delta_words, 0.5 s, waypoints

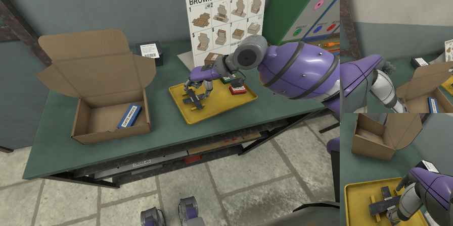R 102 397 343, -1 100 0, -91 -1 42, 35, tips 15 13 124, 15 83 126, 6 44 74, -10 41 66. L -390 157 240, 61 79 7, 16 -4 -99, 96, tips 15 12 123, 21 -106 124, 4 -106 125, -13 -107 122. Base. Head -14 58. Camera 449, 0 84 54, 100 0 0

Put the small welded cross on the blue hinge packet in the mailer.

R down 27 close 2t500501501i500496500m500500500r500500500 L right 0t500500500i500500500m500500500r500500500 B500500500
